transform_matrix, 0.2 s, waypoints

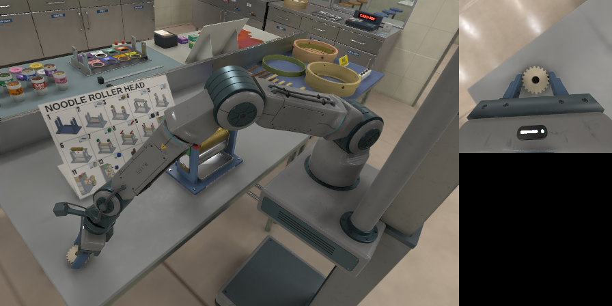R 441 609 18, 27 42 -86, 84 -54 0, 55. Base. Camera -50 713 717, 44 -64 -63, -76 -64 12
matrix: 0.468 0.841 0.272 0.441 0.727 -0.541 0.423 0.609 0.503 0.000 -0.864 0.018; gripper: 0.055
base: 0.000 0.000 0.000

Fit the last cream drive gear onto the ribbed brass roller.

matrix: 0.468 0.841 0.273 0.440 0.726 -0.541 0.424 0.608 0.504 0.000 -0.864 0.018; gripper: 0.026
